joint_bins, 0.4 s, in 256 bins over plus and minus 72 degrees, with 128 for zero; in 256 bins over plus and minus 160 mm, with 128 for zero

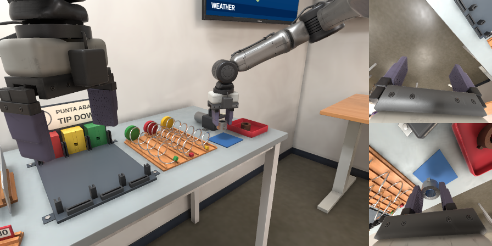R joints 38 83 -67 108 74 -65 -95, 374 -495 78, 1 0 -100, -85 -53 -1, 38. L joints 79 28 -82 113 83 -96 84, 444 64 246, 0 0 -100, 0 -100 0, 94. Torso joints 388. Base. Camera 228 254 343, 34 -88 -34, -93 -35 -2

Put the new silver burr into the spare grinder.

133 128 137 105 141 118 173 76 128 128 128 128 128 128 128 255 128 128 128 128
